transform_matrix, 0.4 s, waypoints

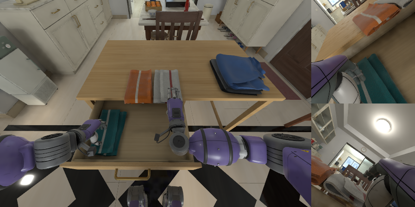R 507 -71 777, 80 0 -61, 61 0 80, 96, tips 15 -12 123, 21 106 124, 4 106 126, -13 107 122. L 355 249 721, 1 0 -100, -100 0 -1, 54, tips 15 -12 124, 21 -81 125, 4 -82 125, -13 -82 121. Base. Head 0 54. Camera 182 0 1214, 58 0 -81, 0 -100 0
right matrix: 0.002 0.606 0.796 0.507 1.000 0.003 -0.004 -0.071 -0.005 0.796 -0.606 0.777; gripper: 0.096; thumb: 0.015 -0.012 0.123; index: 0.021 0.106 0.124; middle: 0.004 0.106 0.126; ring: -0.013 0.107 0.122
left matrix: -0.004 -1.000 0.010 0.355 -1.000 0.004 0.002 0.249 -0.002 -0.010 -1.000 0.721; gripper: 0.054; thumb: 0.015 -0.012 0.124; index: 0.021 -0.081 0.125; middle: 0.004 -0.082 0.125; ring: -0.013 -0.082 0.121
base: 0.000 0.000 0.000
head: 0.000 0.951

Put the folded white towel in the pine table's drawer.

right matrix: 0.004 0.573 0.819 0.535 1.000 0.002 -0.006 -0.069 -0.005 0.819 -0.573 0.775
left matrix: -0.004 -0.946 0.323 0.398 -1.000 0.005 0.002 0.238 -0.003 -0.323 -0.946 0.743; gripper: 0.061; thumb: 0.015 -0.008 0.124; index: 0.021 -0.085 0.125; middle: 0.004 -0.085 0.125; ring: -0.013 -0.086 0.121
